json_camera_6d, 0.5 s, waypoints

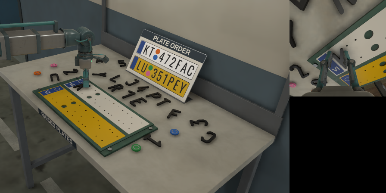R -278 -68 1423, -7 86 51, 13 52 -85, 32. Camera 710, 7 -86 -51
{"arm": {"position": [-0.278, -0.068, 1.423], "rotation": [0.989, -0.004, 0.145, 0.126, 0.517, -0.847], "gripper": 0.032}}

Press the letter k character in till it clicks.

{"arm": {"position": [-0.278, -0.069, 1.423], "rotation": [0.990, -0.006, 0.144, 0.126, 0.518, -0.846], "gripper": 0.048}}
